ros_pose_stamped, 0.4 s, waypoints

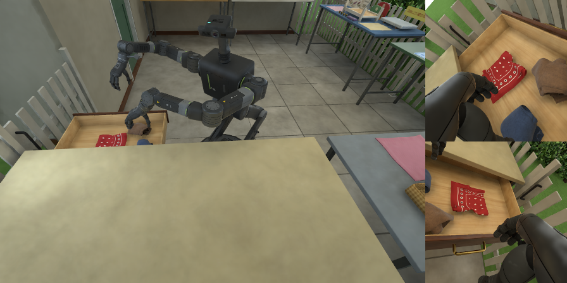R 438 -501 240, 0 0 -100, 99 15 0, 68, tips 15 5 125, 21 88 126, 4 88 125, -12 89 121, -28 91 109. L 560 -193 173, 1 0 -100, -61 79 0, 78, tips 15 -1 124, 21 -93 126, 4 -93 125, -13 -93 122, -28 -94 108. Base. Camera 943 624 902, -54 -43 -72, -64 77 2
right_pose: {position: {x: 0.4384, y: -0.5007, z: 0.2401}, orientation: {x: -0.653, y: -0.757, z: 0.001, w: 0.001}}
right_gripper: {position: 0.0677}
right_thumb: {thumb_x: 0.0153, thumb_y: 0.0054, thumb_z: 0.1248}
right_index: {index_x: 0.0208, index_y: 0.0883, index_z: 0.1259}
right_middle: {middle_x: 0.0043, middle_y: 0.0879, middle_z: 0.1249}
right_ring: {ring_x: -0.0124, ring_y: 0.0889, ring_z: 0.1212}
right_little: {little_x: -0.0278, little_y: 0.0908, little_z: 0.1086}
left_pose: {position: {x: 0.5603, y: -0.1928, z: 0.1727}, orientation: {x: -0.321, y: 0.947, z: -0.001, w: 0.005}}
left_gripper: {position: 0.0776}
left_thumb: {thumb_x: 0.0152, thumb_y: -0.0006, thumb_z: 0.1241}
left_index: {index_x: 0.0212, index_y: -0.0930, index_z: 0.1258}
left_middle: {middle_x: 0.0036, middle_y: -0.0934, middle_z: 0.1249}
left_ring: {ring_x: -0.0127, ring_y: -0.0934, ring_z: 0.1218}
left_little: {little_x: -0.0275, little_y: -0.0936, little_z: 0.1076}
base: {forward: 0.0000, left: 0.0000, turn_left: 0.000}

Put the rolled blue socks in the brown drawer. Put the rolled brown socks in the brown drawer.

right_pose: {position: {x: 0.4383, y: -0.5005, z: 0.2404}, orientation: {x: -0.653, y: -0.757, z: 0.001, w: 0.001}}
right_gripper: {position: 0.0679}
right_thumb: {thumb_x: 0.0150, thumb_y: 0.0047, thumb_z: 0.1245}
right_middle: {middle_x: 0.0042, middle_y: 0.0877, middle_z: 0.1248}
right_ring: {ring_x: -0.0124, ring_y: 0.0885, ring_z: 0.1216}
right_little: {little_x: -0.0277, little_y: 0.0908, little_z: 0.1086}
left_pose: {position: {x: 0.5369, y: -0.1623, z: 0.2514}, orientation: {x: -0.321, y: 0.947, z: 0.001, w: 0.003}}
left_gripper: {position: 0.0780}
left_thumb: {thumb_x: 0.0154, thumb_y: -0.0007, thumb_z: 0.1241}
left_index: {index_x: 0.0211, index_y: -0.0931, index_z: 0.1257}
left_ring: {ring_x: -0.0125, ring_y: -0.0930, ring_z: 0.1221}
left_little: {little_x: -0.0271, little_y: -0.0945, little_z: 0.1068}
base: {forward: 0.0000, left: 0.0000, turn_left: -0.001}
